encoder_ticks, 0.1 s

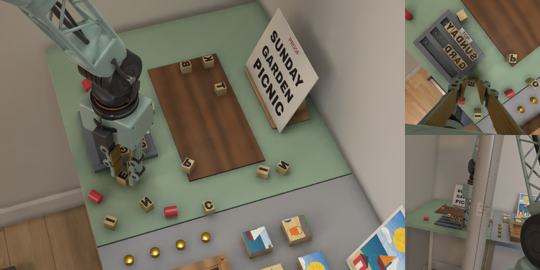R joints -32 28 129 0 23 -10, 515 299 38, 0 0 -100, 66 -75 0, 33. Torso joints 16. Camera 397 -495 1274, 20 55 -81, 94 -33 1
1687,2372,3516,2044,2306,1938,33,16

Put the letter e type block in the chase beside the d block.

1687,2372,3517,2044,2304,1938,12,16
